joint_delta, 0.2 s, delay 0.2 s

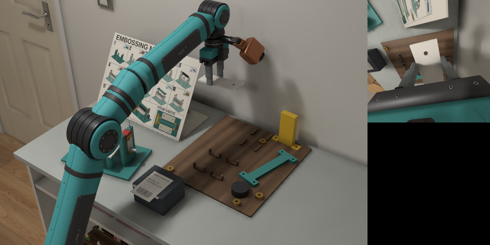R joints 24 23 55 -3 104 84, 785 -332 243, -6 -4 -100, 95 -32 -4, 55. Base. Camera -660 -690 1117, 77 25 -58, 29 -96 -3

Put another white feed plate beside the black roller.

R439426595508515535490 B500500500
